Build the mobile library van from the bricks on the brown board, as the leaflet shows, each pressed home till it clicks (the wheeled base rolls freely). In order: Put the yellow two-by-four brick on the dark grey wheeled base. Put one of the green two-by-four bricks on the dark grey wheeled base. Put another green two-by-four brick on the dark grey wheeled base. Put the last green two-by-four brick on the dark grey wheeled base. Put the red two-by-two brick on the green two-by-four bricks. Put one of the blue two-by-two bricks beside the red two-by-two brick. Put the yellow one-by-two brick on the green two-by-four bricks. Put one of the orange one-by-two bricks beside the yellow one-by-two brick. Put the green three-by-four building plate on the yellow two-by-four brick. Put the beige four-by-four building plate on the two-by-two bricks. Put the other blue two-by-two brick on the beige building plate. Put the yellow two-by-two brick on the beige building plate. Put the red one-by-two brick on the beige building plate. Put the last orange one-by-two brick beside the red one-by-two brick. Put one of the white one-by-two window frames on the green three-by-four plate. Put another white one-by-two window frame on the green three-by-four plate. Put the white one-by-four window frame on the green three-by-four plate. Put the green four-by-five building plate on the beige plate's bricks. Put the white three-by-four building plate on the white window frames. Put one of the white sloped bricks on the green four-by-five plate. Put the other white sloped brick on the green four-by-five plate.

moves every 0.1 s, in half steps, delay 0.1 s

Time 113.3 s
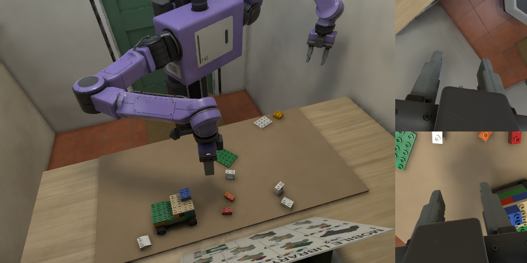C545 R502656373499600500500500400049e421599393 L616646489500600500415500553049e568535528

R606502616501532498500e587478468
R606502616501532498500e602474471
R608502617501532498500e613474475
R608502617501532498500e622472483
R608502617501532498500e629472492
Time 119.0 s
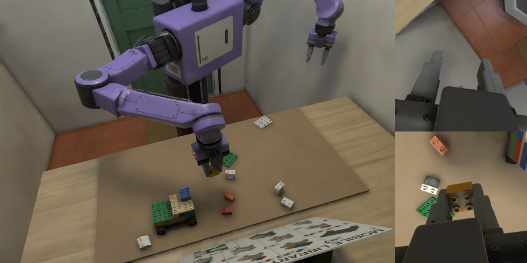C545 R498656360501600500406501465031e421594394 L616646489500600500415500553049e569535528

R420502406499514502500e487510506
R442502432499510502500
R460502455499508502500
R479502477
hold
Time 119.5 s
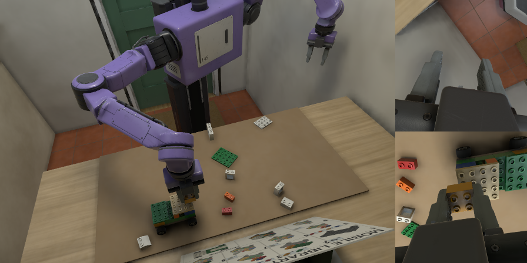C545 R482656341501600501403501475031e418596395 L616646489500600500415500553049e569534528

R498502496
hold
hold
hold
R499526502
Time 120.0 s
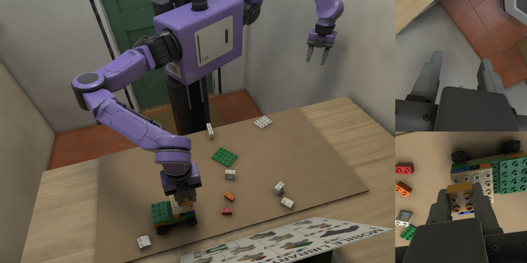C545 R481656339500600500403500476031e418596395 L616646489500600500415500553049e569534528

R497544501
R497546501
R500530500
R499514502
R500508504
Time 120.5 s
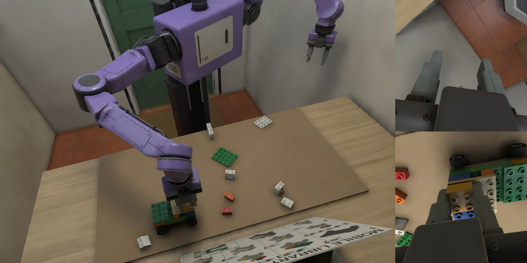C545 R480663339500600500403500476031e418598395 L616646488500600500415500553049e569534528

R498510503
R498514503
R496522500502500501500
R496528500503500502500
R494528498
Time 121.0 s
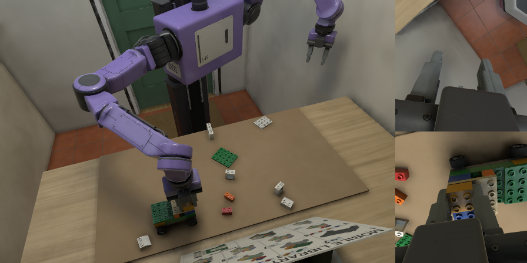C545 R480664339500600500403500475031e418598395 L616646489500600500415500553049e569534528

R496524500
hold
hold
R497514501502500501500
R500506500500500500500
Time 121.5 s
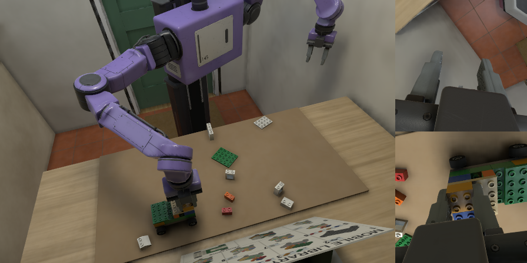C545 R480664339500600500403500475031e419598395 L616646489500600500415500553049e569534528

R502504501
R500504500500500500514
R500504500500500500508
R500502500
hold
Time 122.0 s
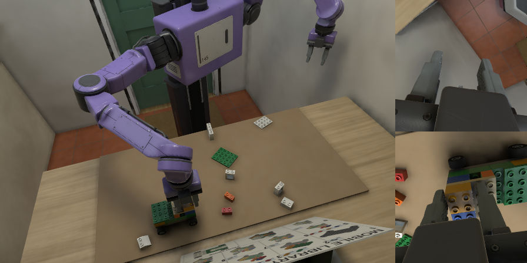C545 R480664339500600500403500475039e418598395 L616646489500600500415500553049e569534528

R500498500
R500490500
R502480501
R509466501500502500500
R518460502500504500500
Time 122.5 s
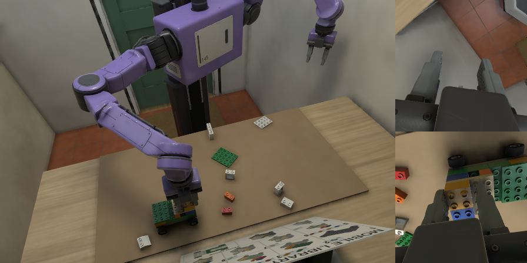C545 R480662339500600500403500475039e418597395 L616646489500600500415500553049e569534528

R540468504500510500500
R562486507500516500510
R588504507500522500500e565486473
R604520508500524500500e578490471
R603542509500524500500e582502472
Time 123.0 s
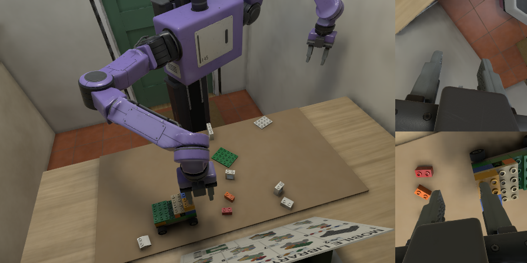C545 R493657340500600500401500486049e425594392 L616646489500600500415500553049e568534528

R587564508500522500500e576508478
R561582506500516500500e557520485
R537586505
R518572502498504499500
R504550500
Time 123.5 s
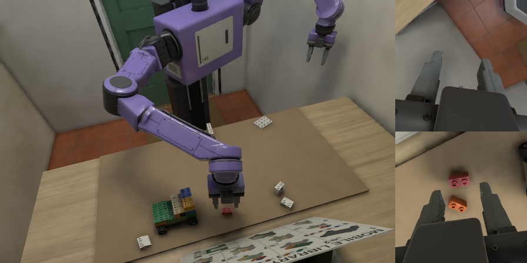C545 R509672342499600501400499499049e441596387 L616646489500600500415500553049e568535528

R500526500
hold
hold
hold
R498518499501498498500
R498534499501496498494
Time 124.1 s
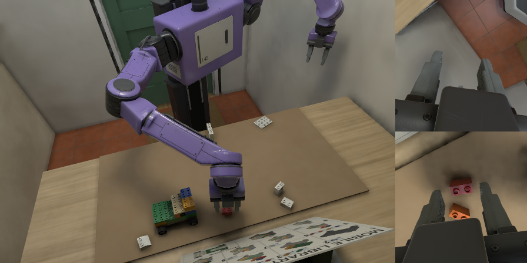C545 R509677342500600500400500500049e442598387 L616646489500600500415500553049e568535528

R498540499
R500532500
R500520500
hold
hold
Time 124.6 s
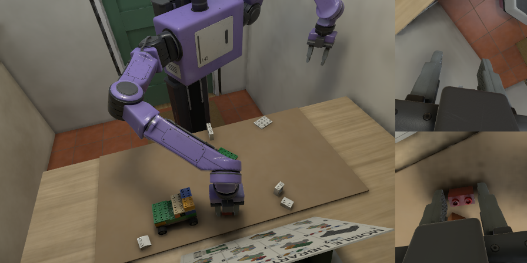C545 R509683342500600500400500498043e444600386 L616646489500600500415500553049e568535528

hold
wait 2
R500502500500500500460
R500502500500500500460
R500502500500500500466
hold
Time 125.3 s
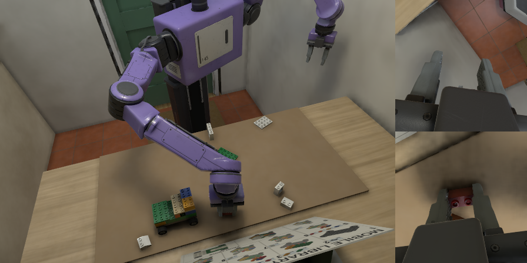C545 R509683342500600500400500498031e444600386 L616646489500600500415500553049e568535528

R500494500
R500484500
R497462501500496500500
R493438500499490502500e481482504
R482414498500478500500
R469402497500460500500
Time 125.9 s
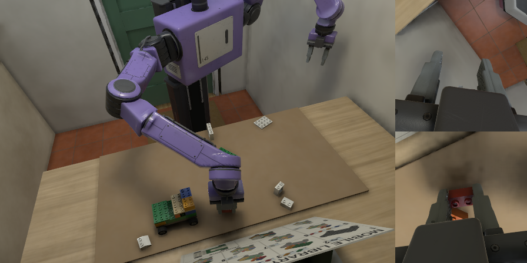C545 R509677342500600500400500495031e442598387 L616646489500600500415500553049e568535528

R454402494500440500500
R441414493501420503500
R430436491501408503500e443500518
R425462490501400503500e443516518
R423484491502398501500
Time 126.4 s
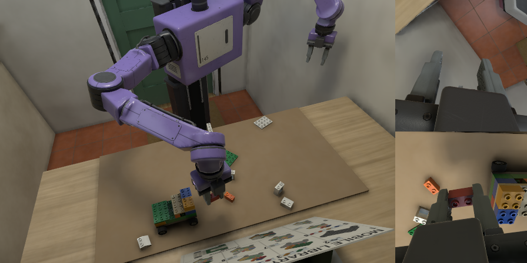C545 R498656340500600499414500449031e431594390 L616646489500600500415500553049e569535528

R423498491502396501500
R423502491502398501500
R424502492499398502500
R432502492500406500500
R439502492500418500500
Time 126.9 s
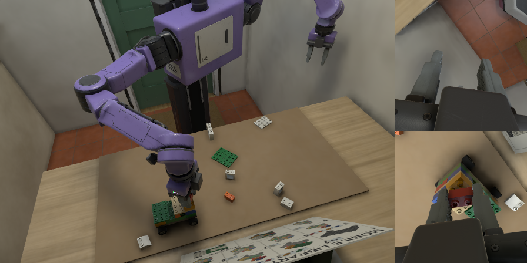C545 R481654338500600500477500403031e419598395 L616646489500600500415500553049e568535528

R452506493500438500500
R467514496499458502500
R482516498499476502500
hold
R500506500500496500500
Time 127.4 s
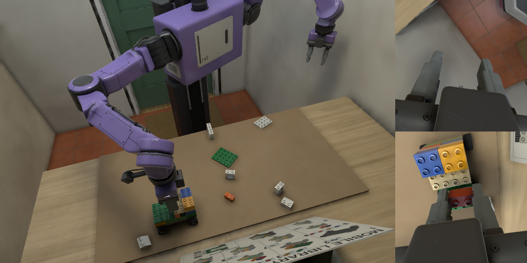C545 R470656337500600500524500403031e413600398 L616646489500600500415500553049e568535528

hold
R500502500
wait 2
R503506502
R506512502
R506526502
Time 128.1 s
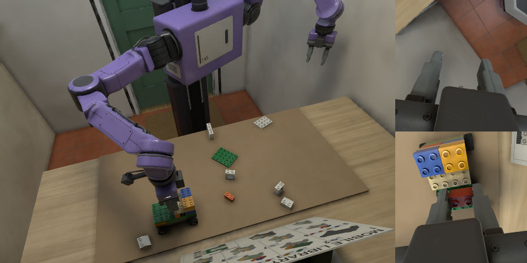C545 R471657337500600500525500403031e413600398 L616646489500600500415500553049e568535528

R504538500
R502536501
R500524500
R499512502
R498508503
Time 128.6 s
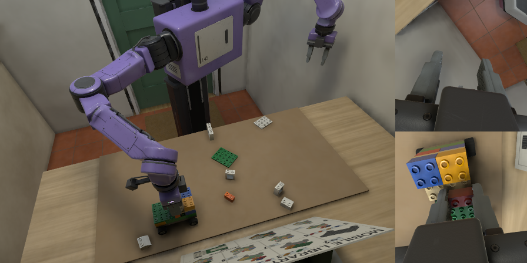C545 R471663337500600500525500403031e414601398 L616646489500600500415500553049e568535528

R498510503
R498514503
R497518501
R497520501502500501500
R496518500
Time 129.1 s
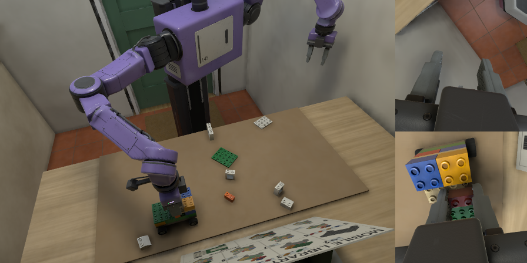C545 R471664337500600500525500403031e413601398 L616646489500600500415500553049e568535528

hold
hold
R498518499
hold
R498516499
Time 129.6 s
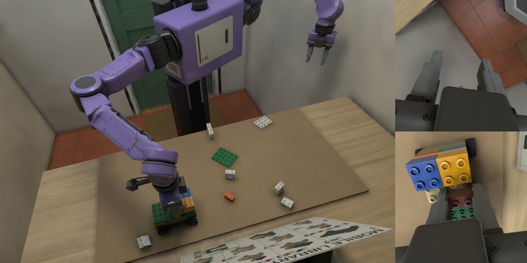C545 R471664337500600500525500403031e414601398 L616646489500600500415500553049e569535528

R500510500
R500504500
R500502500
R500502500500500500514
R500502500500500500508
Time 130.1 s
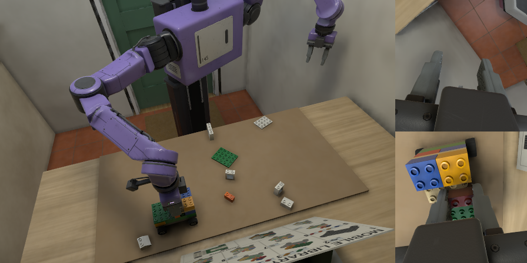C545 R471664337500600500525500403031e414601398 L616646489500600500415500553049e568535528

hold
hold
R502500501
R502492501
R502478501
R508456503500504500500
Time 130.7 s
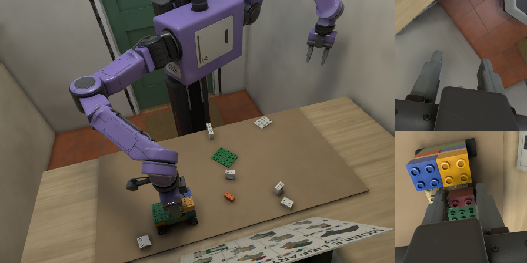C545 R471664337500600500525500403039e414601398 L616646489500600500415500553049e568535528

R517440506500510500500
R537446517500524500500
R559464523500538500493e523492486
R585500533500556500500
R608534543500570500500
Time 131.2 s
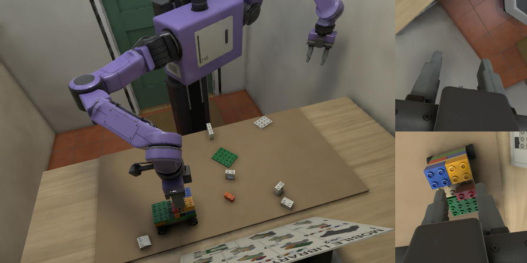C545 R479653340500600500508500400032e417598396 L616646489500600500415500553049e568535528

R621566549500578500500
R621586549500580500500
R608594546501570498500e576508470
R591592537499560497500e570516476
R564572527499542497500
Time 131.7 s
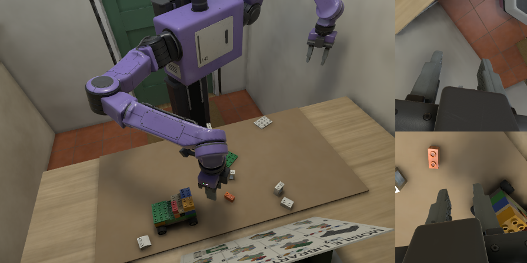C545 R503666350499600500456500410032e431597390 L616646489500600500415500553049e568535528

R540550516499528497500
R521526509
R508512503
R502504501500502500500
hold
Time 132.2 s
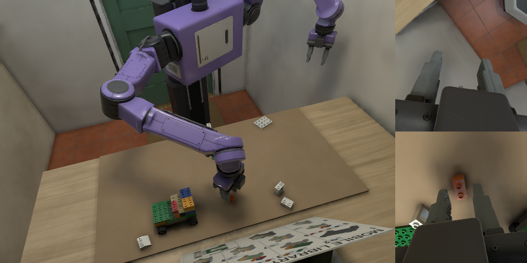C545 R512676353500600500438500421032e438599387 L616646489500600500415500553049e568535528

hold
R502518501
R503534502498502499495
R501540503
R502532501
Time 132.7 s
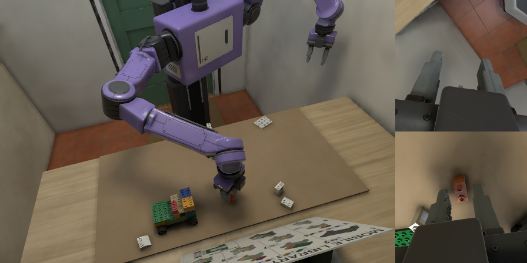C545 R512679354500600500438500422028e439600387 L616646489500600500415500553049e568535528

R500520500
hold
hold
hold
hold
hold
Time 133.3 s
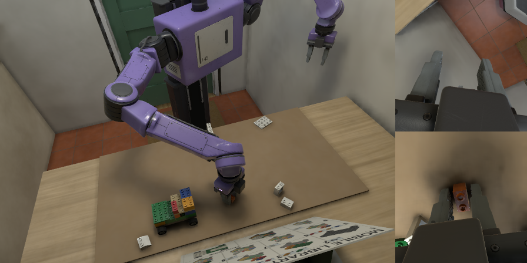C545 R512683354500600500437500422027e440601387 L616646489500600500415500553049e568535528

R500502500500500500474
hold
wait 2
R500496500
R500484500
R496464500500502500500
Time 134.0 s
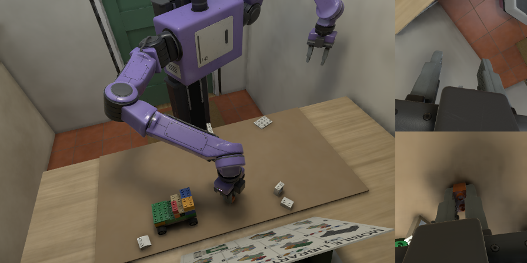C545 R512683354500600500437500422015e440601387 L616646489500600500415500553049e568535528

R488440500502506501500e477482506
R470420495500512500500e463480510
R449408491502522501500e447478516
R423406484500532500500
R397412479502544501500
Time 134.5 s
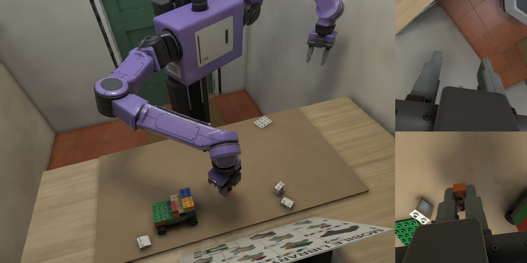C545 R508669353500600499432500427015e433597389 L616646489500600500415500553049e568535528

R379432477502552501500
R370456476502556501500
R375478477502552501500
R391494480502546501500
R417504485501536503500
